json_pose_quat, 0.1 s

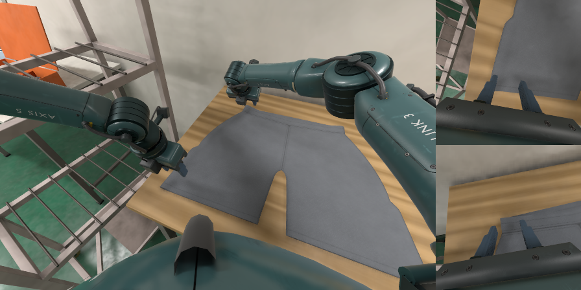R 717 -181 884, 53 -36 -77, -48 -87 8, 47. L 404 83 886, 20 -19 -96, -48 -88 7, 44. Base. Head -5 46. Camera 110 -7 1275, 69 -6 -72, -9 -100 0
{"right": {"position": [0.717, -0.181, 0.884], "rotation": [0.121, 0.915, -0.219, 0.317], "gripper": 0.047}, "left": {"position": [0.404, 0.083, 0.886], "rotation": [0.067, 0.961, -0.239, 0.120], "gripper": 0.044}, "base": [0.000, 0.000, 0.000], "head": [-0.087, 0.804]}

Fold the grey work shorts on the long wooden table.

{"right": {"position": [0.723, -0.178, 0.867], "rotation": [0.119, 0.914, -0.219, 0.321]}, "left": {"position": [0.407, 0.099, 0.868], "rotation": [0.066, 0.961, -0.239, 0.121]}, "head": [-0.088, 0.805]}
